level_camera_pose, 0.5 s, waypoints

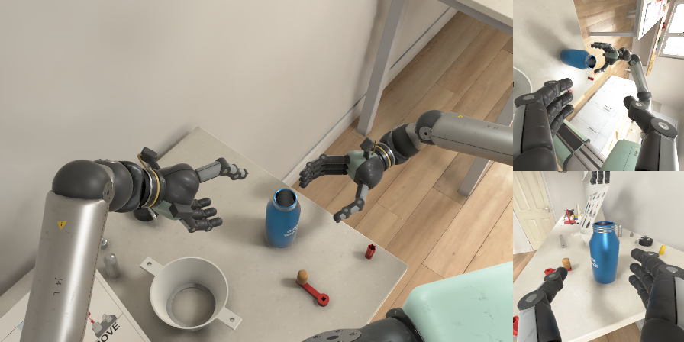R 185 1044 709, -81 12 -57, -58 -3 82, 96, tips 0 -58 146, 23 56 147, 0 56 147, -23 56 147. L -21 851 578, 71 60 37, 53 -80 29, 77, tips 0 48 145, 23 -47 147, 0 -47 147, -23 -47 147. Base. Camera 1139, 3 80 59, 100 -4 0
R546761427419512443442497582096t500500500i500500500m500500500r500500500 L495713394571560537553420529077t500500500i500500500m500500500r500500500 B500500500

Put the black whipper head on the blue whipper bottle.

R545763427417510445445500583096t500500499 L476730416538588529585455526078i500499500m500499500r500499500
